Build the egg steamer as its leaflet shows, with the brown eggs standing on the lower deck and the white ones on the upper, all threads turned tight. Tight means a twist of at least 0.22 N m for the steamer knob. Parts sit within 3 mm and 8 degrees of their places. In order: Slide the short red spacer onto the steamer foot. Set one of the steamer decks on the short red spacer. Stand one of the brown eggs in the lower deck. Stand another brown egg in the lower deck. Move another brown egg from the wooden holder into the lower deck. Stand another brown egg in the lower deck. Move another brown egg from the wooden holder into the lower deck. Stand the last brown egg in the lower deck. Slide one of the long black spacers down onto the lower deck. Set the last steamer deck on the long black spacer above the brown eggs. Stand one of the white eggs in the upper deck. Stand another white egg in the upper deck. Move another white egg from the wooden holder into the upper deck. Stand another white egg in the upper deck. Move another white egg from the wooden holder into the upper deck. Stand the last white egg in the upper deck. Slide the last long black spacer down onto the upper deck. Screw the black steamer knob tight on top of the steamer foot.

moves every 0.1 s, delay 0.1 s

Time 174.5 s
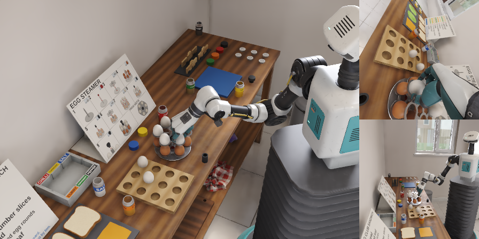C542 R496787542481595524420499440023t515520624i515572625m506545563r490543556l478542551e593772564

Rt500495500i500505500
Rt500494500i500507500m500499505r500499502l501499503
Rt500496500i500505500m500500506r500499506
Rm500500506r500499505
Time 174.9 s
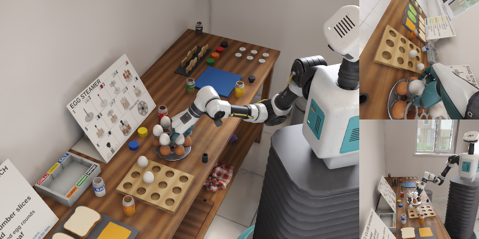C542 R496787542481595524420499440031t515515624i515578625m506544566r490541558l478540553e593772564

Rm500500506l500499505
Rr500500502
Rr500500502
Rt500501500m500500501r500500502l501500502
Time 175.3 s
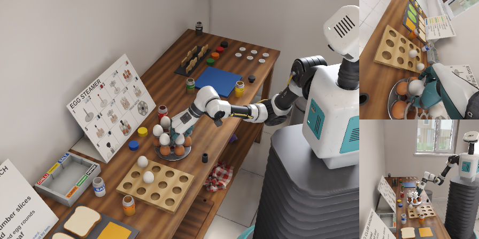C542 R496787542481595524420499440033t515514624i515579625m506544573r490540563l478539558e593772564

Rr500500502
R501497499r500500502
R501488499r500500502
R500478499501499500500
R499473498500498500500
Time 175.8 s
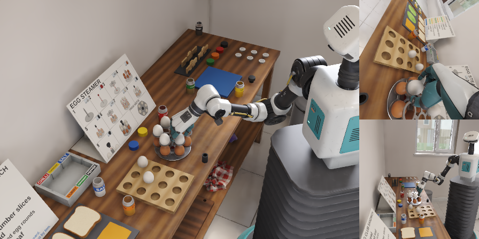C542 R496784542481595524420499440032t515514624i515579625m506544574r490540566l479539560e593772565

R497475495500497500500
R493483491500492500500
R488490486499486499500t500499500i500501500
R482497481499480498500
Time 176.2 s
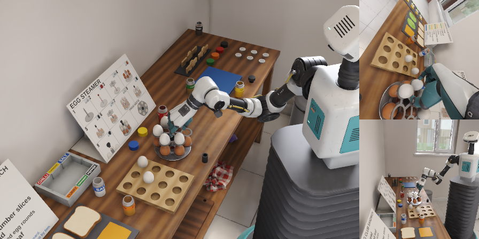C542 R493776540479595522426499433032t515514624i515579625m506544574r490540566l479539560e586769567

R478501477499476498500
R476503473498473499500
R475504473498472498500
R474505473499472498500
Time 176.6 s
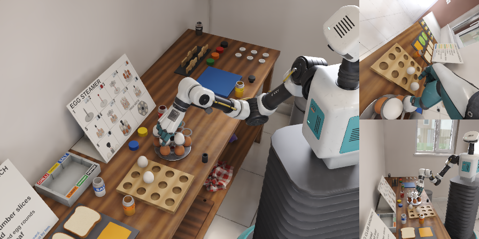C542 R483777529476596512455500410033t515514624i515580625m506544574r490540566l479539560e574768560

R474506473499472498500
R476507474500474498500
R479506477500477498500
R483506480500480499500
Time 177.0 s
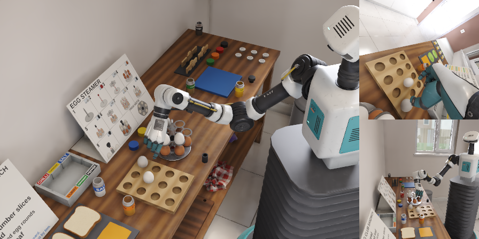C542 R472781518477597501494500400033t515514624i515580625m506544574r490540566l479539560e557762545

R487506484500484499500
R490505488500488499500
R493504491500491500500
R496505494500493500500
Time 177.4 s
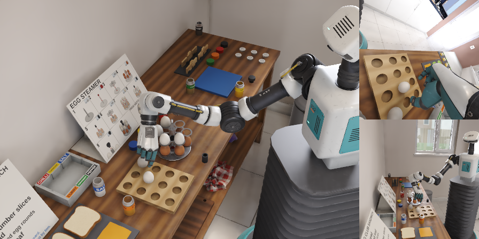C542 R466784511479598496517500401033t515514624i515580625m506544574r490540566l479539560e546754536

R498504496500496500500
R499502497
hold
R501499499
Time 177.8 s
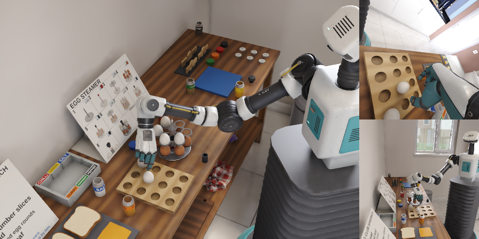C542 R465786510480598495522499403033t515514624i515580625m506544574r490540566l479539560e543751534

R501499500501499500500
hold
hold
hold
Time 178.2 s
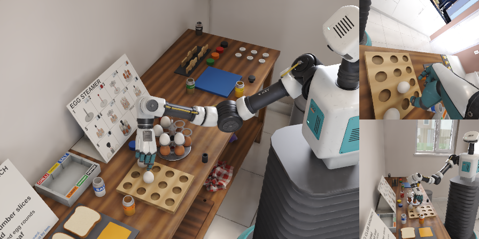C542 R465787510480598495523500403033t515514624i515580625m506544574r490540566l479539560e543750533

hold
R502498500
hold
R502498500
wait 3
R502508497
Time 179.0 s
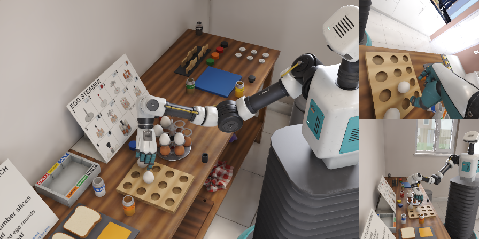C542 R465786510480598495523500403033t515514624i515580625m506544574r490540566l479539560e543751533

R502519494
R502529494500501500500
R502534495
R502531497
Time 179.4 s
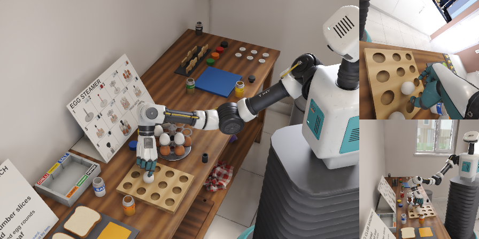C542 R465797508480598495522500403033t515514624i515580625m506544574r490540566l479539560e544752532

R501521499500500501500
R501511500
R502504500
R502500499
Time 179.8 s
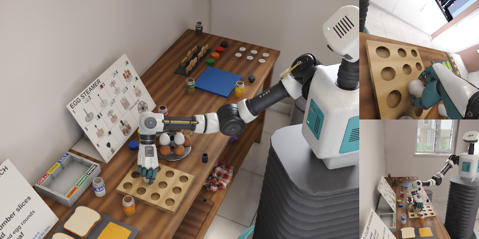C542 R465806508480598495522500403033t515514624i515580625m506544574r490540566l479539560e545752531

R501499499
hold
Rt500505500i500495500
hold
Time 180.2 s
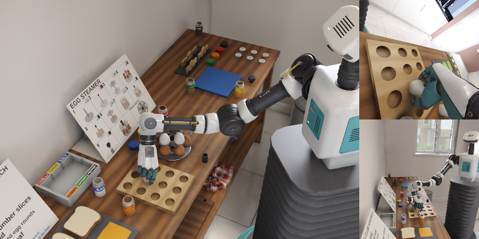C542 R465806508480598495522500403033t515514624i515580625m506544574r490540566l479539560e545753531

Rt500505500i500495500
Rt500504500i500495500
Rt500504500i500495500
Ri500495500
Rt499500500i500498500
Rt500505499i501493499m500500499r500500499l500500499
Rt500511498i501488497m500500497r500500497l500500497
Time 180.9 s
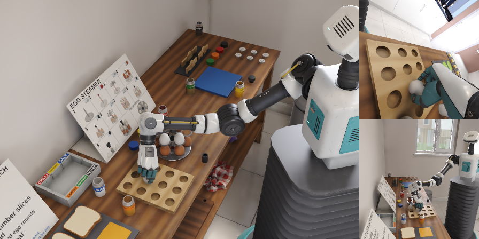C542 R465806508480598495522500403024t515520624i515573626m506544574r490540566l479539560e545753531

Rt501514497i501485496l501500497
Rm500500497r500500497
Rt501515497i502486497m500500497r500500497l501501497
Rm500500497
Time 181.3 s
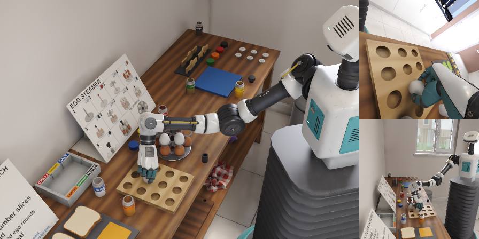C542 R465806508480598495522500403022t515521624i515571625m506544571r490540563l479539557e545753531

Rm500500497r500500497l500500498
Rm500500497r500500497l500500498
R501496500
R501486500m500500497r500501498l500501498
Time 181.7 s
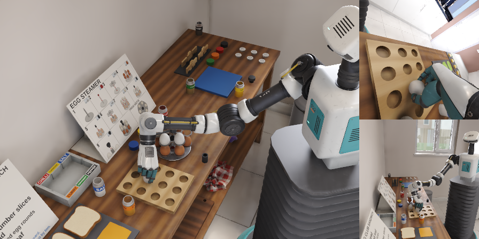C542 R465806508480598495522500403022t515521624i515572625m507544566r490540559l479540553e545753531

R502474500
R502463504
R502455511m500501498r499501499l500501499
R503454525
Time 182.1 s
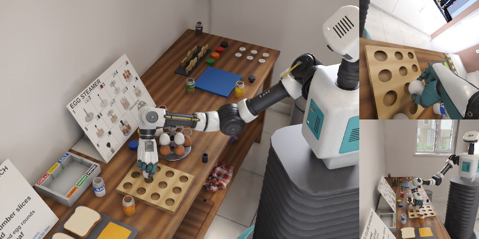C542 R465796509479598495522500403022t515521624i515572625m507544564r490541558l479540552e545753532

R505457540500499500500
R509463551r500501499l500501499
R512469556499499499500
R517473558
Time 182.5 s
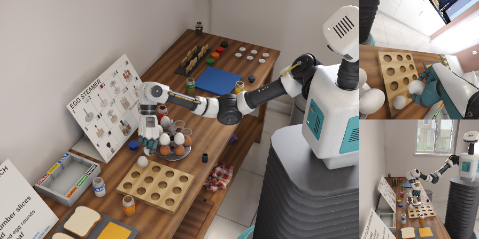C542 R467778525479598495523500403022t515521624i515572625m507545562r490542557l478542551e545750546

R521475558500498500500
R526475554
R531474551
R534476544500499499500
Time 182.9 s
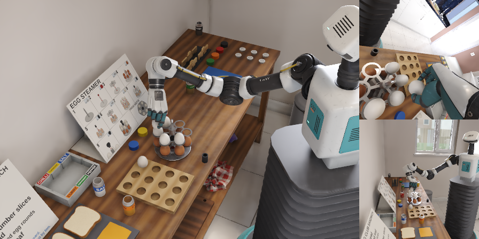C542 R476768550479598495525500403022t515521624i515572625m507545562r490542556l478542551e551745569

R534482534500498499500
R530495523
R525509515
R519521508
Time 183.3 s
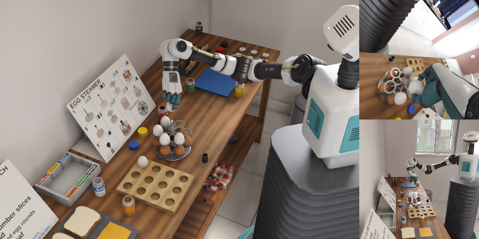C542 R489761566480598495527500404022t515521624i515572625m507545562r490542556l478542551e565736591

R513528504
R507527502500499500500
R503522501
R501515500
